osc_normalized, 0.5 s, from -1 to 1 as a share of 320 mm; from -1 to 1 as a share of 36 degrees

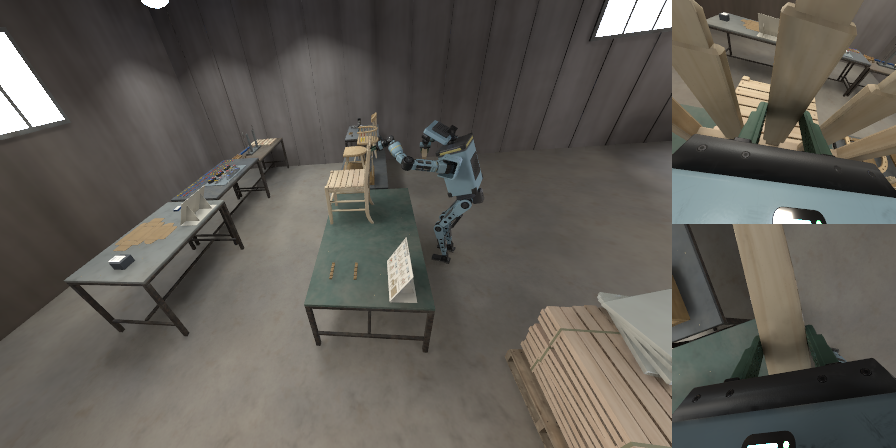R 424 -335 1076, 13 -36 -92, -94 -34 0, 56. L 745 327 1297, 84 41 -35, 44 -90 0, 45. Base. Camera -377 2408 2104, 51 -64 -57, -82 -55 -12

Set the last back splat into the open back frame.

[0.000, 0.000, 0.000, 0.000, 0.000, 0.000, 0.15, 0.006, 0.002, -0.031, 0.000, 0.000, 0.000, 0.36, 0.000, 0.000, 0.000]
